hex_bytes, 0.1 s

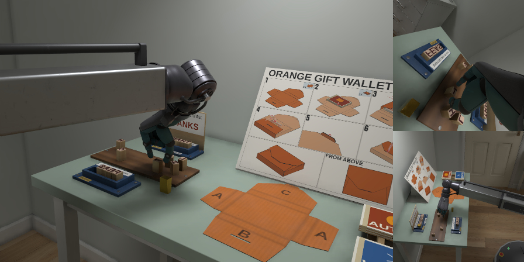R -79 290 726, 10 98 17, -86 0 52, 15, tips 15 24 122, 15 72 123, 6 36 87, -9 32 78, -18 32 70. Base. Camera 343, 2 29 96, 100 -6 0

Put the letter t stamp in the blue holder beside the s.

80D7FC82E800800800D61800800800800800800800800800800800800800800800800800800
